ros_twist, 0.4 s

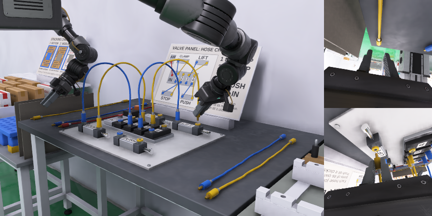R 561 -307 84, 10 65 -75, -99 15 0, 15. L 291 307 57, -74 10 -67, -13 -99 0, 29. Camera -284 -935 345, 70 67 -23, 69 -72 1

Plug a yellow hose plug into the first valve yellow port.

right_twist: {linear: {x: 0.001, y: -0.001, z: -0.026}, angular: {x: 0.00, y: 0.00, z: 0.00}}
right_gripper: {position: 0.000}
left_twist: {linear: {x: -0.034, y: 0.004, z: -0.049}, angular: {x: 0.00, y: 0.00, z: 0.00}}
left_gripper: {position: 0.029}
